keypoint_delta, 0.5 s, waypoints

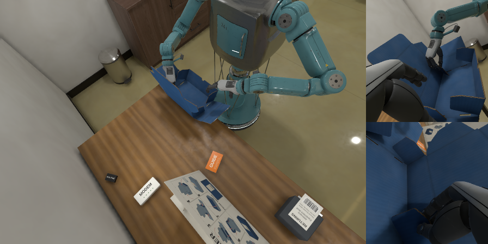R -197 896 702, -19 97 -17, 14 -14 -98, 0, tips 14 39 122, 21 51 125, 2 50 123. L 74 795 571, -25 95 20, 92 30 -26, 96, tips 15 12 123, 21 -106 124, 4 -106 125. Base. Camera 960, -12 88 46, 99 14 0

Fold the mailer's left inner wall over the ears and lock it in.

R501507499501500502502500502t506531483i498478488m503489493 L585546441476496549475477498t500500500i500500500m501500501 B500501500
